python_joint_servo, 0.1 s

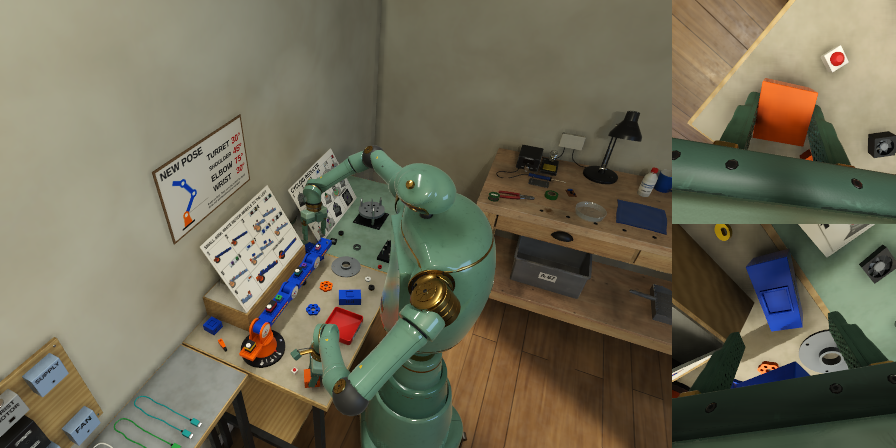R joints 94 74 -124 81 -87 66 -151, 401 -492 113, 0 22 -98, -76 -63 -15, 86. L joints 59 37 -99 109 62 -86 -65, 384 153 28, 26 3 -97, 10 -100 -1, 47. Torso joints 408. Base. Camera 286 1020 1354, 1 -79 -62, -100 -1 -1
right.servo_j([1.638, 1.288, -2.156, 1.422, -1.518, 1.145, -2.632])
right.gripper.move(0.086)
left.servo_j([1.036, 0.649, -1.734, 1.900, 1.077, -1.504, -1.129])
left.gripper.move(0.047)
torso.move(0.408)
base.move(0.000, 0.000, 0.000)

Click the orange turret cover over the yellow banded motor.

left.servo_j([1.050, 0.657, -1.730, 1.924, 1.099, -1.525, -1.120])
left.gripper.move(0.037)
